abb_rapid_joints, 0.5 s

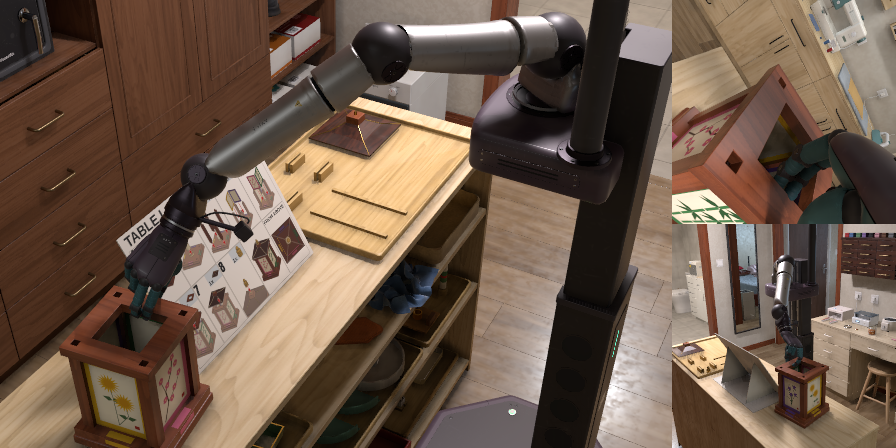R joints -55 80 -14 43 -117 -28 83, 512 625 1078, 34 8 -94, -14 99 3, 31, tips 16 24 124, 24 69 126, 8 69 125, -10 43 56, -22 41 51. Torso joints 978. Base. Camera -349 1528 2148, 39 -70 -60, -87 -49 0
MoveAbsJ [-55.4,79.7,-13.7,42.6,-116.9,-27.5,83.0], vmax, fine, tool0;
g_MoveTo 30.7;
Set_thumb [15.9,23.6,124.1];
Set_index [23.7,69.3,125.5];
Set_middle [7.5,69.3,125.2];
Set_ring [-10.1,43.3,55.7];
Set_little [-22.0,41.3,51.0];
Set_torso [977.7];
Set_base [0.0,0.0,0.0];

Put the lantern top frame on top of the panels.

MoveAbsJ [-55.1,80.6,-13.0,42.2,-116.2,-26.9,81.9], vmax, fine, tool0;
g_MoveTo 15.8;
Set_thumb [19.3,56.6,112.1];
Set_index [22.1,50.3,119.6];
Set_middle [5.9,49.9,116.6];
Set_ring [-10.2,43.6,55.5];
Set_little [-21.6,41.3,51.0];
Set_base [0.0,0.1,0.0];
